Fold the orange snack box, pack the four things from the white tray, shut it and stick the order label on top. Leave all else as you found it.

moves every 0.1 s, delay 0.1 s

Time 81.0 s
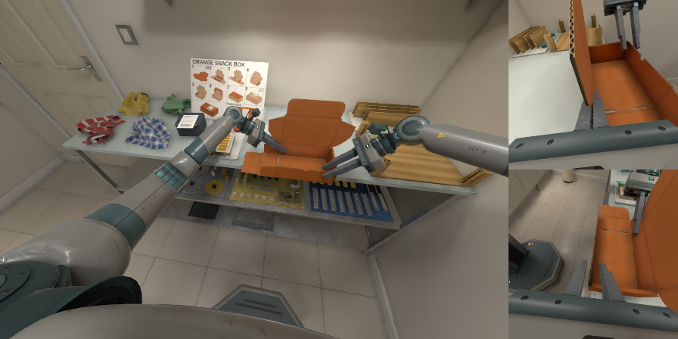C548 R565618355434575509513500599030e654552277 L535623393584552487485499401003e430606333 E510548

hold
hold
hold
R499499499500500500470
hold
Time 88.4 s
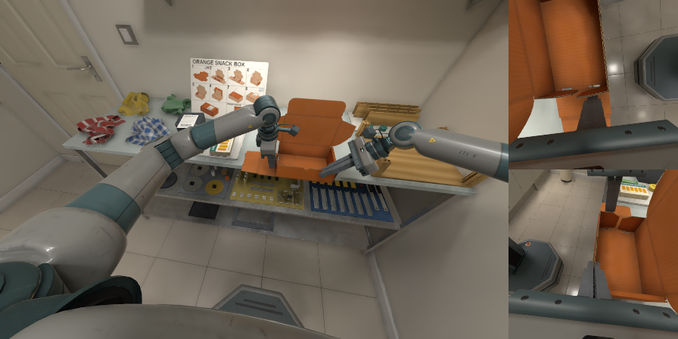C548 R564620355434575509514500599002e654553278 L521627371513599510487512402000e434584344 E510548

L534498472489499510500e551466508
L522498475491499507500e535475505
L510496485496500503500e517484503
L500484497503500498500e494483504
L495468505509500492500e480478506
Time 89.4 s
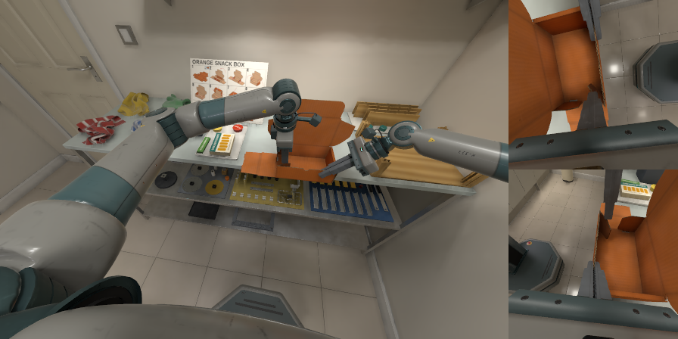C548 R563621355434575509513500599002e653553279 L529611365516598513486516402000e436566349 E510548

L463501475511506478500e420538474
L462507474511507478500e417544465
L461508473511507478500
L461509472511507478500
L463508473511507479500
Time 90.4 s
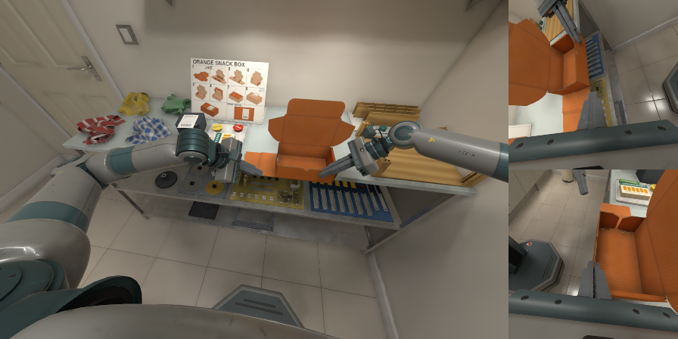C548 R564620355434575509513500599002e654554279 L506612349562572530489547412000e383587323 E510548

hold
L496505502504503499500
L490515506509508498500
L483524510515512497500
L479529513518515496500
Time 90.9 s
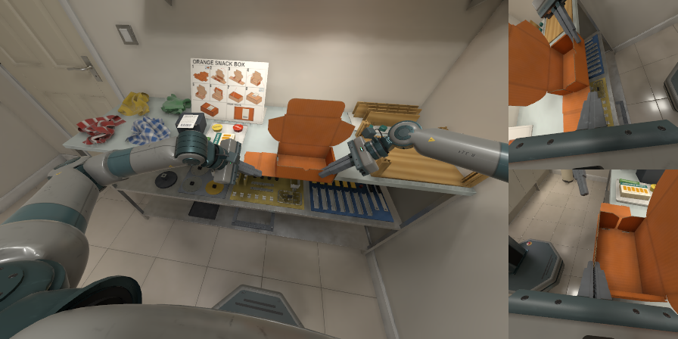C548 R564620355434575509513500599002e654553279 L505614349564571531486549414000e380588321 E510548

L478531514520516496500
L478532514520517496500
L479532514520517496500
L482533514519516496500e479492479
L495532514516513496500
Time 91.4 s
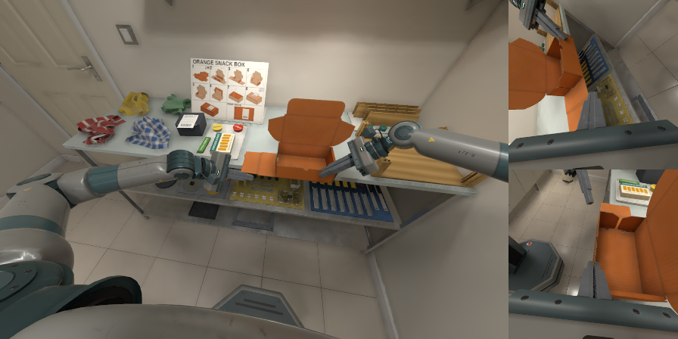C548 R564620355434575509513500599002e654554279 L497627355574559532472570434000e367589307 E510548

L514533513
L531533512
L541532512
L538525514
L527516516
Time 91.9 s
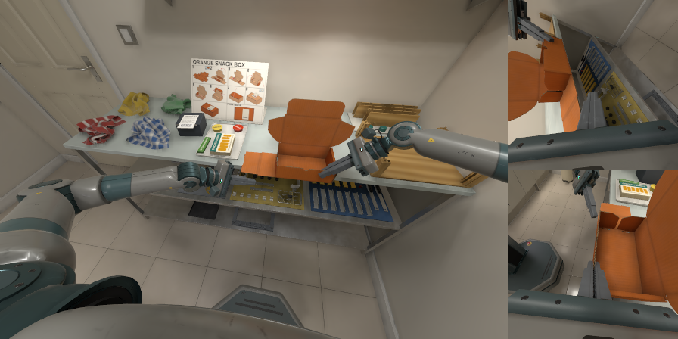C548 R564621355434575509513500599002e654554279 L503640361580552531468579448000e371595307 E510548

L514499515502501501500
L503480511505503502500
L498464505508505504500e496475514
L498455501510507505500
L502455500511509507500
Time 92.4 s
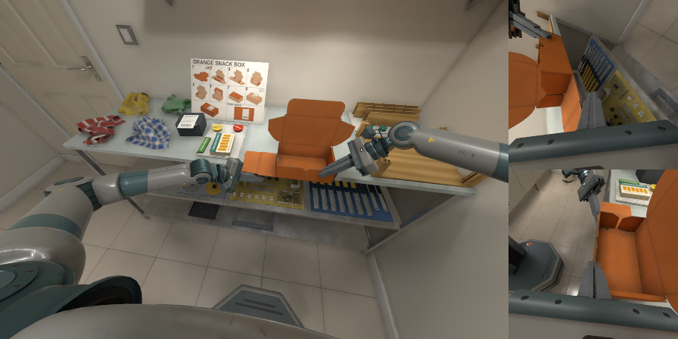C548 R564621355434575509514500599002e654554279 L509639366579552531465581452000e377596313 E510548

L506460501512510510500
L509467503511509514500
L508474505509505518500
L508478509506503522500
L508481513504502524500
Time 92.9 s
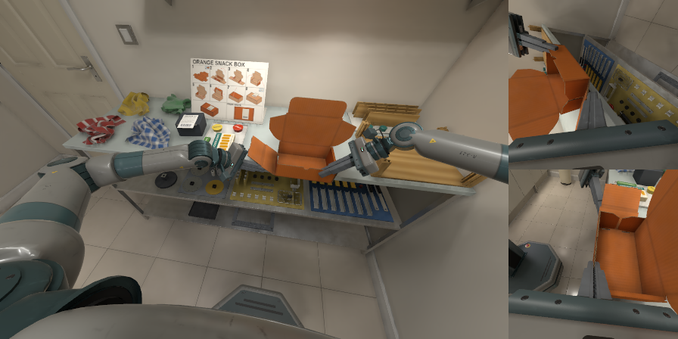C548 R564620355433573510515500599002e654554278 L511625367574560530448580469000e379585321 E510548

L509483517503503525500
L510484518501503526500
L510485516500504526500
L509485512498505525500e555456535
L508485508496507524500e552459529
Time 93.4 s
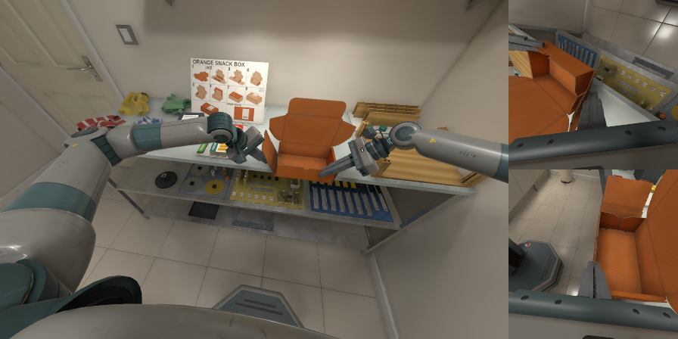C548 R564620355434574510515500599002e654554278 L514619373552580530423559474000e396571337 E510548

L507485504495508524500e553461525
L507484500494510522500e553463521
L507482499493511520500e551467517
L508479498493513519500
L510478498494515517500
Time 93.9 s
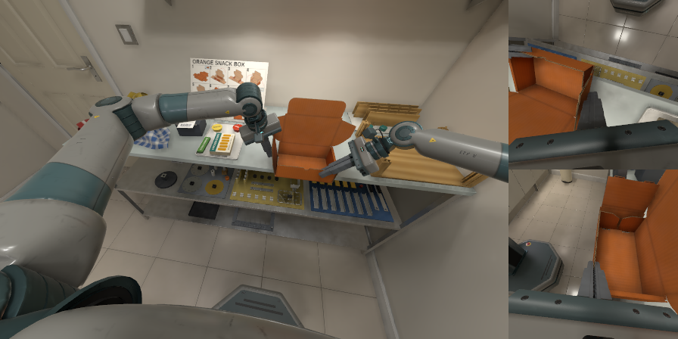C548 R564620355434574509514500599002e654553278 L517613375527595519406530481000e415556347 E510548

L511480498494517516500
L513484498494519515500
L513491499494518513510
L513498500494516511507
L511508501494511508520
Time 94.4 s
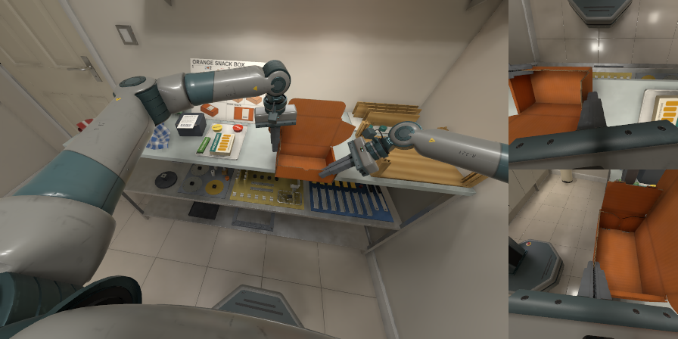C548 R564621355434574509514500599002e654554278 L521607375508600506400507502009e434546350 E510548

L507516501496507505500
L504522502498503502540
L501526502499501501524
L500523502
L499517502
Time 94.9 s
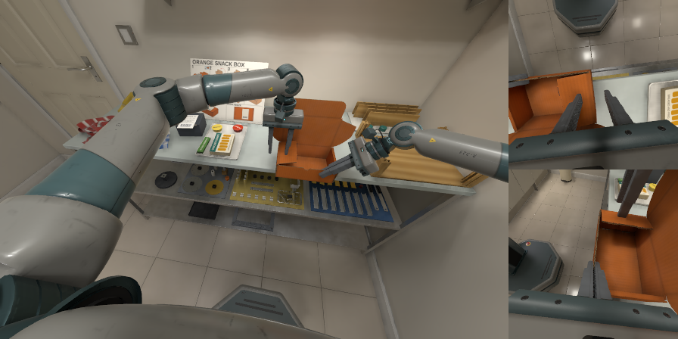C548 R564621355434575510515500599002e653553278 L524612375500600500401500513053e443548351 E510548

hold
hold
hold
hold
L498511500501499500506
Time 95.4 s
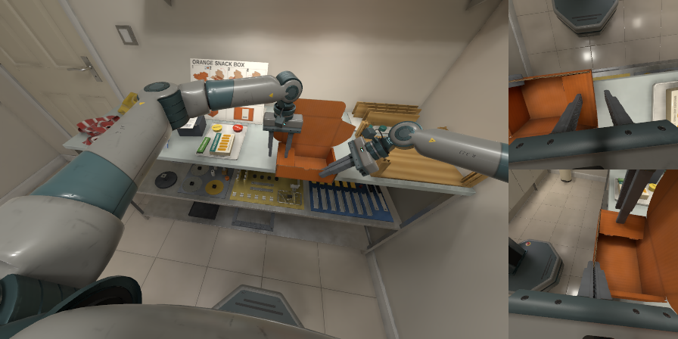C548 R564621355434575510515500599002e653553278 L525616376500600499401500513052e443550351 E510548

L498521500501499500504
L497530500
L497533500500499500506
L496531500
L496525500
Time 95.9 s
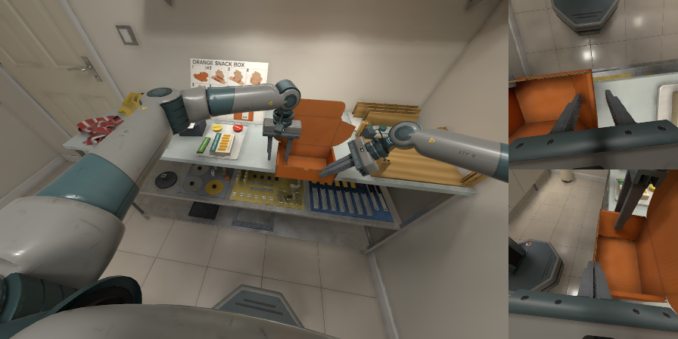C548 R564621355434575509514500599002e653553279 L525623376500600500401500513062e443554351 E510548

L495517500500500500500
L495509500500500500484
L495503500
L496499499500500501477
L495498500
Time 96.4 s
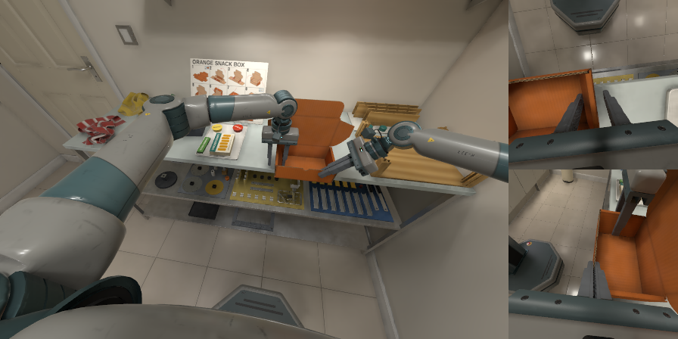C548 R563621355434574509513500599002e653554279 L524629376501600499401501513048e442558350 E510548

L494498502500499501483
L495498501
L495498501500499501491
L496498501501500501483
hold
